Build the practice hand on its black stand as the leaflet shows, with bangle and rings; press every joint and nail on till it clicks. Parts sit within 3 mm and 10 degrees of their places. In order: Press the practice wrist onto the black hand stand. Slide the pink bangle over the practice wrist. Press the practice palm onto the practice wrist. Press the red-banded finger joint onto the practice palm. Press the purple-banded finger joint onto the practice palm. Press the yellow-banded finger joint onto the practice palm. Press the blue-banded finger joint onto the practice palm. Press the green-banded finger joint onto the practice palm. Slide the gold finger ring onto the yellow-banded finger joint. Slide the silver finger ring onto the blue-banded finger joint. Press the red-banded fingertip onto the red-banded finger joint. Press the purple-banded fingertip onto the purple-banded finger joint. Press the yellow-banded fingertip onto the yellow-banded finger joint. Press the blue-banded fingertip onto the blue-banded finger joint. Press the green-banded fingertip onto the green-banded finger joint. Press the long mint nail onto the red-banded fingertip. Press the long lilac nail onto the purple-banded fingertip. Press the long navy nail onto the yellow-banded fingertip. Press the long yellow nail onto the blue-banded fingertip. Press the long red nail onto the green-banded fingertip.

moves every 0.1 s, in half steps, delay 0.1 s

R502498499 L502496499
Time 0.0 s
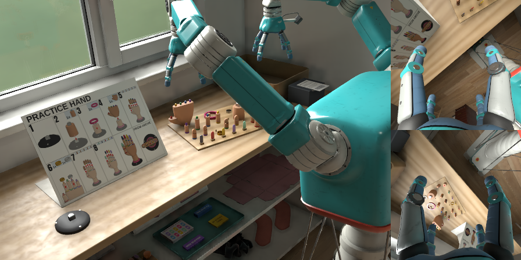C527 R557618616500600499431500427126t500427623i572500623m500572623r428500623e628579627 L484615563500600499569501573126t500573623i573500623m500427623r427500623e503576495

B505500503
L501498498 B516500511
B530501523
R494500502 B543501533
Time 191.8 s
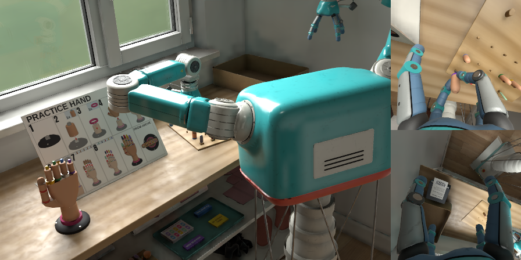C527 R615617662500600500406500465126t500427623i572500623m500572623r428500623e674586624 L483674606500600500477500597009t500511621i576500621m500488622r420500620e436621551

L438466422498494501500
L440466421498494501500
L440466421500494500500
L440466421501494502500
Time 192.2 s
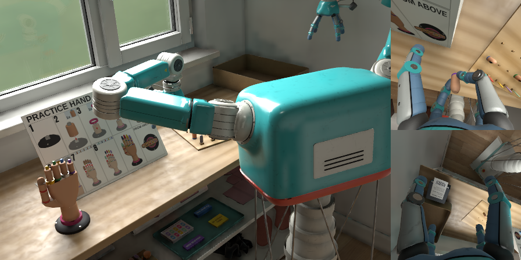C527 R615617662500600500406500465126t500427623i572500623m500572623r428500623e674586624 L469667589499600500473500596009t500511621i576500621m500488622r420500620e432614527

L438464422
L438464422498496501500
L438466422500494500500
L438466422500494500500
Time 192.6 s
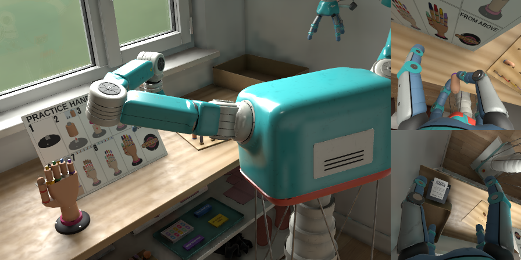C527 R615617662500600500406500465126t500427623i572500623m500572623r428500623e674586624 L455659572499600500469500595009t500511621i576500621m500488622r420500620e437607502

L438466422500494500500e545484416
L438466422498494501500
L439466424501494502500
L441466423501494502500
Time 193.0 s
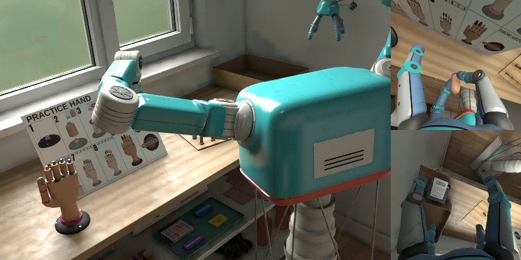C527 R615617662500600500406500465126t500427623i572500623m500572623r428500623e674586624 L442652555499600500465500594009t500511621i576500621m500488622r420500620e447603483

L440466421498494501500
L438466422498494501500
L438466422500494500500
L438466422501496502500e526504474
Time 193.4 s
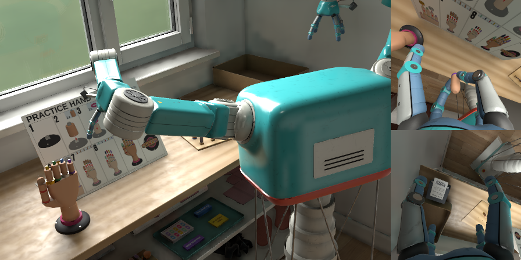C527 R615617662500600500406500465126t500427623i572500623m500572623r428500623e674586624 L428645538498600500461500592009t500511621i576500621m500488622r420500620e456601472

L438468422501496502500e519506480
L439472424498496501500e511504488
L441476425498496501500
L447484430501496502500
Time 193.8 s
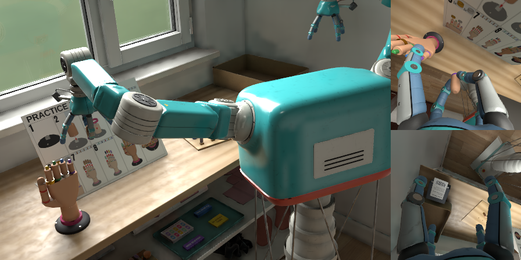C527 R615617662500600500406500465126t500427623i572500623m500572623r428500623e674586624 L414639521498600500458499591009t500511621i576500621m500488622r420500620e461602467

L454498440501496502500
L465512456
L481526476498498501500
L493530491
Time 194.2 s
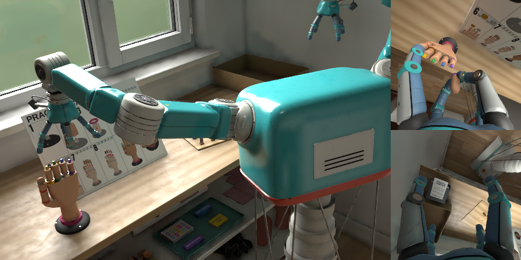C527 R615617662500600500406500465126t500427623i572500623m500572623r428500623e674586624 L404638508498600500455499590009t500511621i576500621m500488622r420500620e462602466

L499522498
L500512500
hold
hold
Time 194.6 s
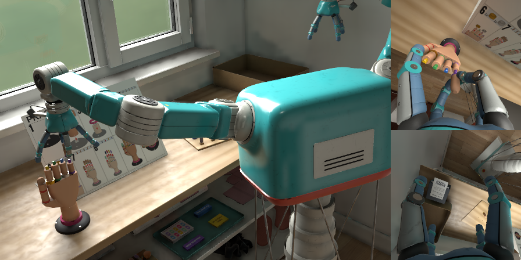C527 R615617662500600500406500465126t500427623i572500623m500572623r428500623e674586624 L403644507498600500455499589009t500511621i576500621m500488622r420500620e462602466

hold
L502502499502500501500
L500506500t500480486
L499506498502500501500
L499504498
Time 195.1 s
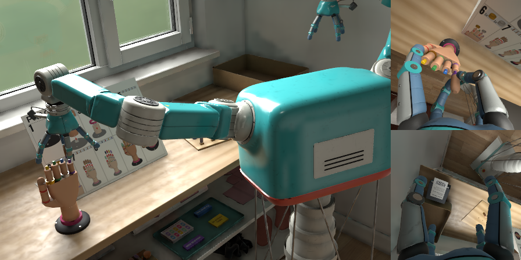C527 R615617662500600500406500465126t500427623i572500623m500572623r428500623e674586624 L403645508497600501455498589009t500511621i576500621m500489622r419500620e463602465

L501504498
L502506499
L500506500
L500504500
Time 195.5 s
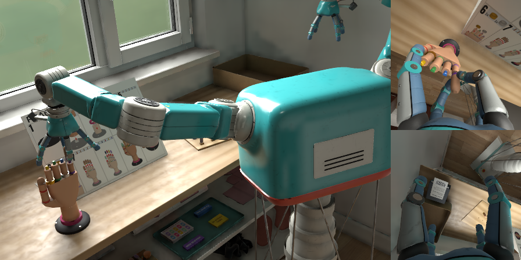C527 R615617662500600500406500465126t500427623i572500623m500572623r428500623e674586624 L403646507497600501455497589009t500511621i576500621m500489622r419500620e463603465

L500504500
hold
Lt500479486m500532474
hold
hold
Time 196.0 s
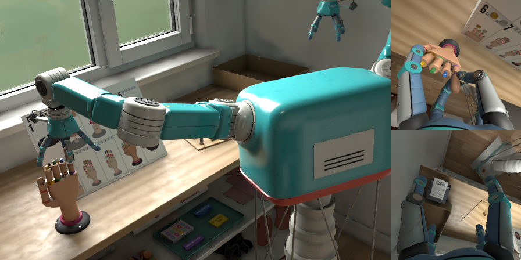C527 R615617662500600500406500465126t500427623i572500623m500572623r428500623e674586624 L403647507497600501455497589009t500511621i576500621m500489621r419500620e463603465

L500506500e498508499
L500510500
L498512501
L498516499
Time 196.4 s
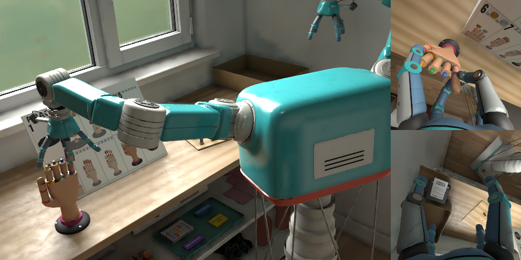C527 R615617662500600500406500465126t500427623i572500623m500572623r428500623e674586624 L403648507497600501455497589008t500511621i576500621m500489621r419500620e463604464

L498518499
L498520501t500478485
hold
Lt500477483
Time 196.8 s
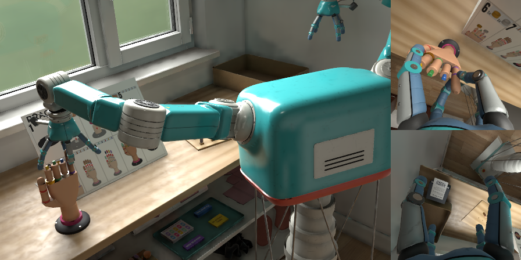C527 R615617662500600500406500465126t500427623i572500623m500572623r428500623e674586624 L403650507496600502455497589008t500511622i576500621m500489621r419500620e463604464

L498504499
L498496499m500532474
L498496499
hold
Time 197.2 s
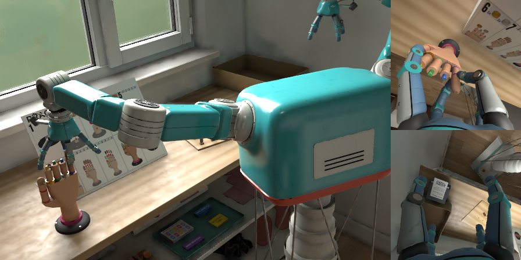C527 R615618662500600500406500465126t500427623i572500623m500572623r428500623e674586624 L403649507497600501455497589008t500511621i576500621m500489621r419500620e463604464

L500498500
hold
Lt500482489m500526482r497500498
Lt500494497m500510495r499500499
Lt500501500m500499500r499500500
Lt500502500m500498500
Lt500503500m500497500
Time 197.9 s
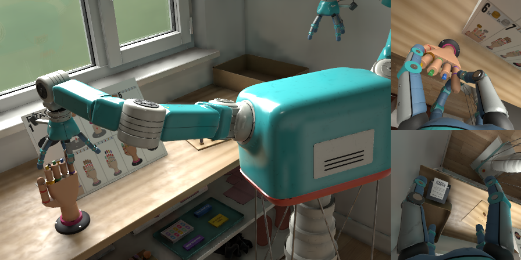C527 R615617662500600500406500465126t500427623i572500623m500572623r428500623e674586624 L403649507497600501455497589011t500512622i576500621m500488622r420500621e463603464

Lt500504500m500497500
Lt500504500i504500498m500496500r497500498
hold
Lt500502500i508500496r494500496
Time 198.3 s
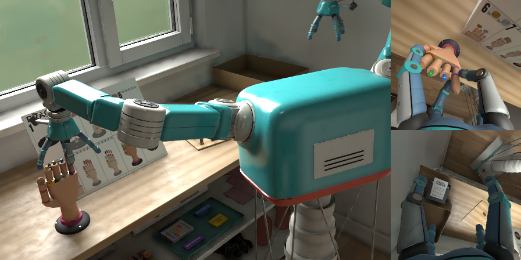C527 R615617662500600500406500465126t500427623i572500623m500572623r428500623e674586624 L403649507497600501455497589019t500516622i576500621m500484622r418500620e463604464

Lt500502501i510500494m500497501r491500494
Lt500502501i510500494r491500494
Lt500502501i509500494r493500494
L501494498i507500495m500498501r495500496
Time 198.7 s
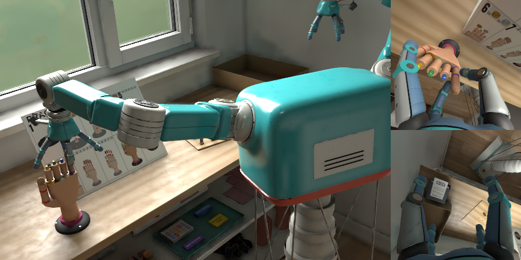C527 R615617662500600500406500465126t500427623i572500623m500572623r428500623e674586624 L403649508497600501455497589024t500519623i586500616m500481622r410500614e463604464

L501484498t500501500i506500495
L500470500t500501500i505500496
L500460500r497500497
L502452499r497500498
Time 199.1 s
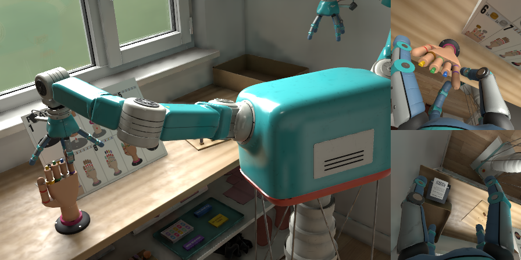C527 R615617662500600500406500465126t500427623i572500623m500572623r428500623e674586624 L403646507497600501455497589027t500520623i594500610m500480623r406500611e463603465

L508450506i501500499e493498506
L518454518
L539470543499502498500
L562488563499504498500
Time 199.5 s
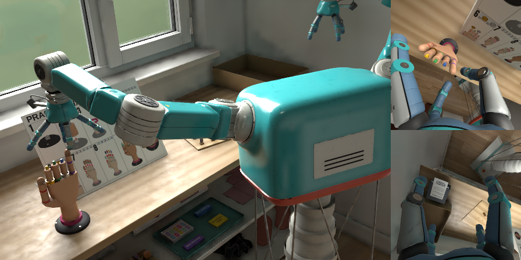C527 R615617662500600500406500465126t500427623i572500623m500572623r428500623e674586624 L405636509497600501455497589028t500521623i596500609m500480623r405500609e462602466

L571504573500504500500
L571514575500504500500e493502504
L570518576499504498500e484504511
L570520576499504498500e478500519
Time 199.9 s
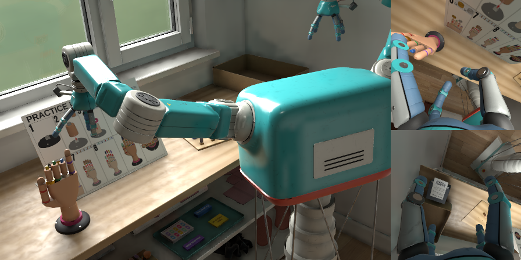C527 R615617662500600500406500465126t500427623i572500623m500572623r428500623e674586624 L419636525497600501458498591028t500521623i596500608m500480623r404500608e461601467

L571522573499504498500e476498524
L571522573502504499500e469502530
L571522575502504499500
L571522575499504498500
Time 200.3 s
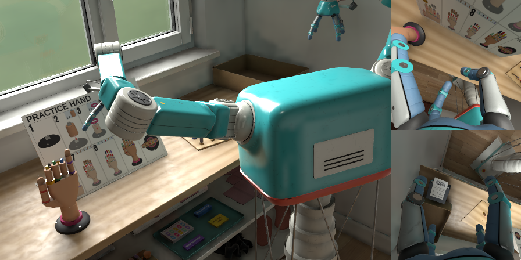C527 R615617662500600500406500465126t500427623i572500623m500572623r428500623e674586624 L435642541497600501460498592028t500521623i596500608m500480623r404500608e456601472

L570522576499506498500
L570522576
L571522575502504499500
L571522573500506500500
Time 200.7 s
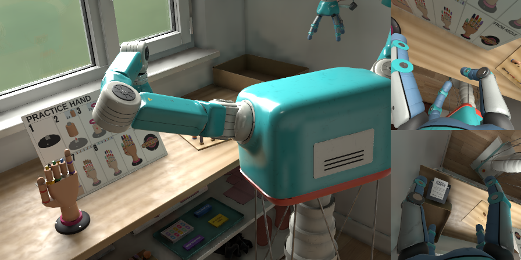C527 R615617662500600500406500465126t500427623i572500623m500572623r428500623e674586624 L450647558498600500464499593028t500521623i596500608m500480623r404500608e445602486

L571522573499506498500
L570522576501504498500
L570522576502504499500e473528624
L571520573500504500500
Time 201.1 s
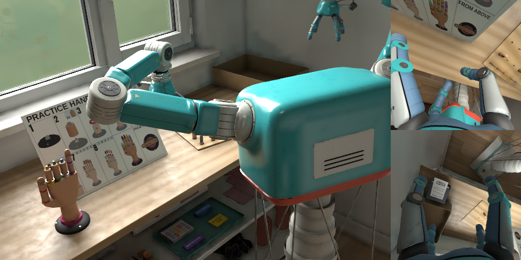C527 R615617662500600500406500465126t500427623i572500623m500572623r428500623e674586624 L466653575498600500467499595028t500521623i596500608m500480623r404500608e434608510

L571520573500504500500
L571522575499506498500
L571522573
L570522571500504500500
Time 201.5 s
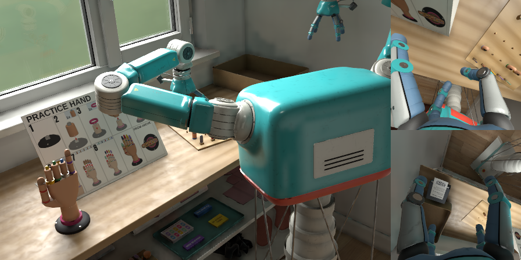C527 R615617662500600500406500465126t500427623i572500623m500572623r428500623e674586624 L482658591499600500471500596028t500521623i596500608m500480623r404500608e434614539

L571522573502506499500
L571522575502506499500
L571522573500504500500e553512591
L571520573500504500500
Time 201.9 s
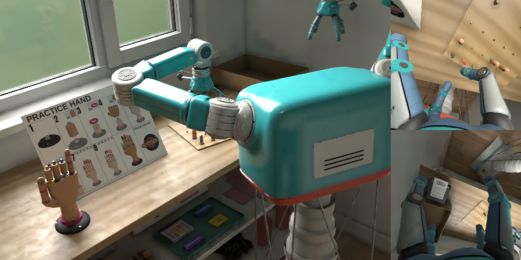C527 R615617662500600500406500465126t500427623i572500623m500572623r428500623e674586624 L497663608499600500475500597028t500521623i596500608m500480623r404500608e443619563

L571522573502504499500
L568524572502504499500
L566526571502504499500
L562528565502504499500
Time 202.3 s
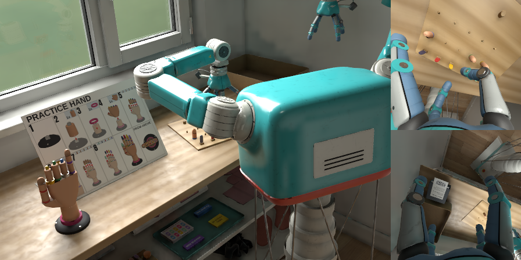C527 R615617662500600500406500465126t500427623i572500623m500572623r428500623e674586624 L513669624499600499477501597028t500521623i596500608m500480623r404500608e457622580

L555532555
L544534544502502499500
L532534530
L518534518500502500500
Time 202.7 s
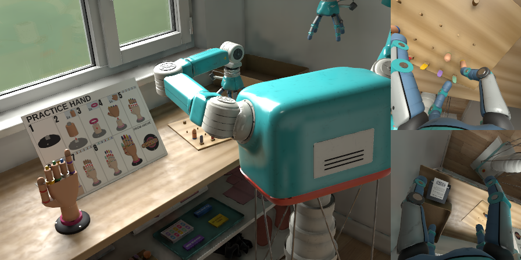C527 R615617662500600500406500465126t500427623i572500623m500572623r428500623e674586624 L525676637499600499480500598028t500521623i596500608m500480623r404500608e470626590

L509526508
L502516501
L499506498
hold
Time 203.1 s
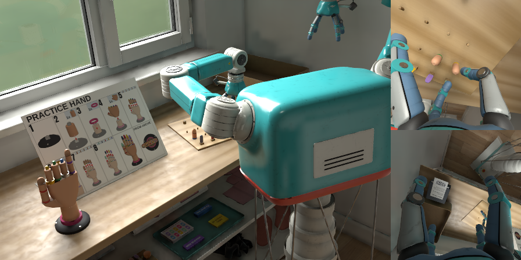C527 R615617662500600500406500465126t500427623i572500623m500572623r428500623e674586624 L527683640499600499480501598028t500521623i596500608m500480623r404500608e474630592

hold
L501510498
L501524498
L502532499
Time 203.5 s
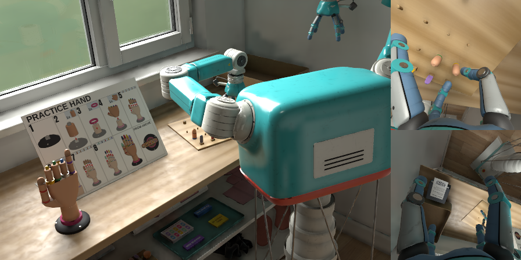C527 R615617662500600500406500465126t500427623i572500623m500572623r428500623e674586624 L527684640499600499480500598028t500521623i596500608m500480623r404500608e474630592

L500532500
L499528498
L501524498
L502516499
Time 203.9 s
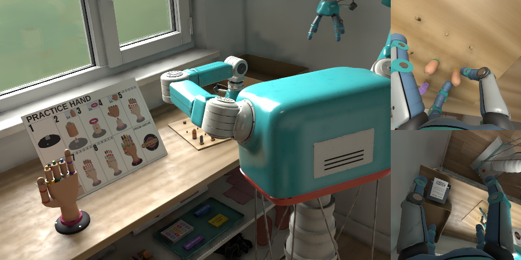C527 R615617662500600500406500465126t500427623i572500623m500572623r428500623e674586624 L527692640499600499480501598028t500521623i596500608m500480623r404500608e474634592

L500510500
hold
hold
hold
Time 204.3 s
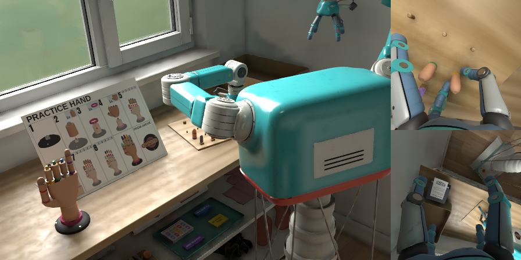C527 R615617662500600500406500465126t500427623i572500623m500572623r428500623e674586624 L527695640499600499480501598028t500521623i596500608m500480623r404500608e474636592

Lt500495500m500505500
hold
Lt500495500m500505500
Lt500497500m500504500
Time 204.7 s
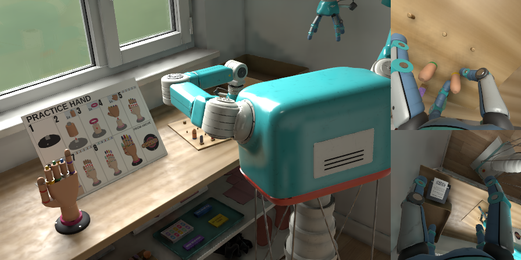C527 R615617662500600500406500465126t500427623i572500623m500572623r428500623e674586624 L527695640499600499480500598022t500517623i596500608m500482623r404500608e474636592

Lt500491496i499500501m500514493r502500502
Lt500497500i501500500m500503500r499500500
Lt500493496i499500501m500512494r502500502
Lt500486492i496500503m500521487r504500503
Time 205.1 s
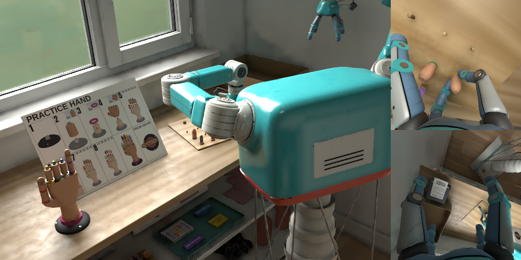C527 R615617662500600500406500465126t500427623i572500623m500572623r428500623e674586624 L527695640499600499480501598013t500513623i596500609m500486623r404500609e474636592

Lt500483489i495500504m500526482r506500505
Lt500485491i495500504m500523485r507500505
L501490498t500485491i495500504m500523485r505500504
L501476498t500484490i495500504m500524484r503500502
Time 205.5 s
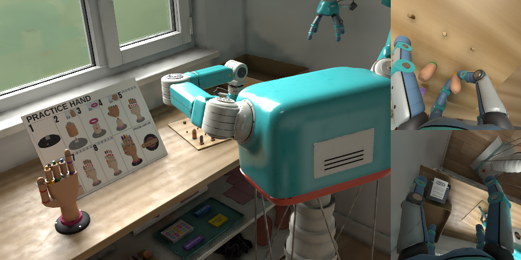C527 R615617662500600500406500465126t500427623i572500623m500572623r428500623e674586624 L527695640499600499480500598011t500512622i592500612m500488622r411500615e474636592

L499468498i494500504m500525484
L499470498i494500504
L501478498i494500504r502500501
L502488499i494500503m500524484r503500502
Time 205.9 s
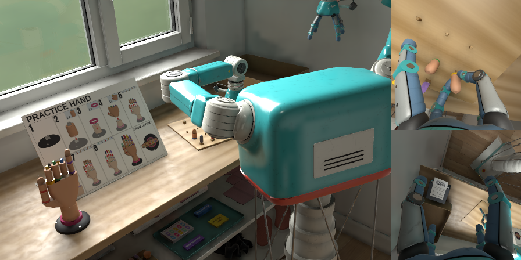C527 R615617662500600500406500465126t500427623i572500623m500572623r428500623e674586624 L527689640499600499480500598011t500512622i586500616m500488622r415500617e474633592

Li494500503r504500502
Li495500503m500523485
Lt500484491i495500502
L499488496t500485491i496500502r503500501
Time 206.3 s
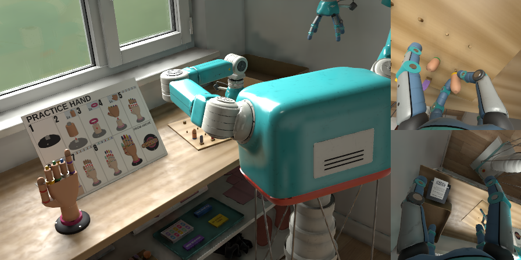C527 R615617662500600500406500465126t500427623i572500623m500572623r428500623e674586624 L527688640499600499480500598011t500512622i579500620m500488622r419500619e474633592

L498474494m500522486r504500502
L487456485
L472440467502498499500r504500502
L455436451
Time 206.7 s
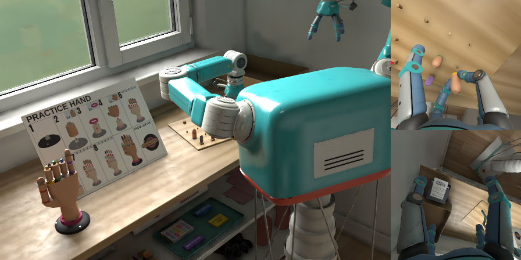C527 R615618662500600500406500465126t500427623i572500623m500572623r428500623e674586624 L526683638499600499480500598011t500512622i575500622m500488622r422500621e472630591

L443442437500498500500
L436452429498496501500
L430462424498496501500
L430468422500496500500
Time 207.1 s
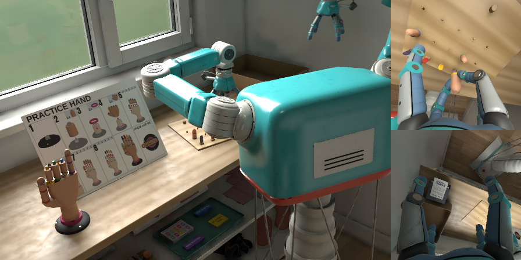C527 R615617662500600500406500465126t500427623i572500623m500572623r428500623e674586624 L514671626499600500478500598011t500512622i575500622m500488622r425500622e458623581

L430470422
L430470424498496501500
L429470425
L428470423498496501500
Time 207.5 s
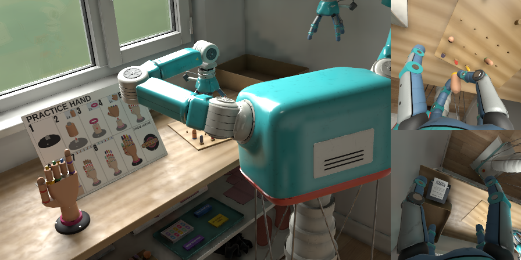C527 R615617662500600500406500465126t500427623i572500623m500572623r428500623e674586624 L498665609499600500475499597011t500512622i575500622m500488622r425500622e443620564

L429472420500496500500
L430472422500496500500
L430472424498496501500
L430470424498496501500
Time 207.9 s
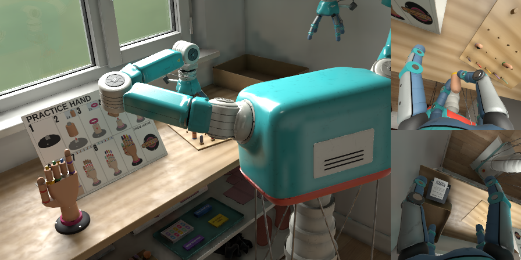C527 R615617662500600500406500465126t500427623i572500623m500572623r428500623e674586624 L482659592499600501472499596011t500512622i575500622m500488622r425500622e434615540

L430470422500496500500
L428470423500496500500
L428470423500496500500
L430470424500496500500
